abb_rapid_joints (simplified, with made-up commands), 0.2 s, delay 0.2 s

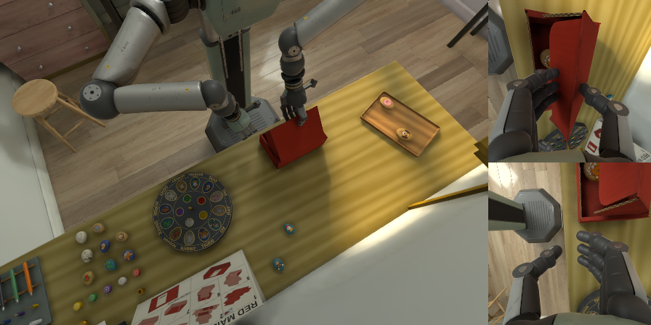R joints 78 59 -89 132 -70 -5 159, 375 -162 146, -2 31 -95, 100 2 -1, 23, tips 0 -21 145, 23 20 147, 0 20 147, -23 19 146. L joints 110 5 -120 122 -65 -18 24, 449 19 161, 38 0 -93, 93 1 38, 31, tips 0 24 144, 23 -24 147, 0 -25 147, -23 -25 147. Torso joints 772. Base. Camera 774 -354 976, -31 13 -94, 48 88 -4
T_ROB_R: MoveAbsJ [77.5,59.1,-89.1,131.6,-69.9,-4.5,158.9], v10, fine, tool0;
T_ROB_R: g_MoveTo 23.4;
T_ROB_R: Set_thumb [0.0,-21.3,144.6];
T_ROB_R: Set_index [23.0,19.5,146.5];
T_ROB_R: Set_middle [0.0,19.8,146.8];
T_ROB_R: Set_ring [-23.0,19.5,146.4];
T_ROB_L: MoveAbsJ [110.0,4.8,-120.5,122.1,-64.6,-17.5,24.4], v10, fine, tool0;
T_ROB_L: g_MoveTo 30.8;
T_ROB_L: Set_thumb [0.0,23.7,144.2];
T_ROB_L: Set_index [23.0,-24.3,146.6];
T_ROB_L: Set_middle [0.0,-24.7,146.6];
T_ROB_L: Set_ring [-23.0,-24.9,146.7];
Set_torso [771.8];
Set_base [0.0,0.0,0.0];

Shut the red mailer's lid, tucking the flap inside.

T_ROB_R: MoveAbsJ [77.4,58.9,-89.1,131.5,-69.9,-4.7,158.9], v10, fine, tool0;
T_ROB_R: g_MoveTo 24.0;
T_ROB_R: Set_thumb [0.0,-21.5,144.7];
T_ROB_R: Set_index [23.0,19.9,146.5];
T_ROB_R: Set_middle [0.0,19.9,146.7];
T_ROB_R: Set_ring [-23.0,19.6,146.3];
T_ROB_L: MoveAbsJ [103.7,-15.2,-130.5,125.6,-79.1,-39.2,56.7], v400, fine, tool0;
T_ROB_L: g_MoveTo 16.0;
T_ROB_L: Set_thumb [0.0,20.4,143.8];
T_ROB_L: Set_index [23.0,-22.3,145.6];
T_ROB_L: Set_middle [0.0,-22.8,146.4];
T_ROB_L: Set_ring [-23.0,-23.0,146.4];
Set_torso [772.9];
Set_base [0.0,0.2,0.0];
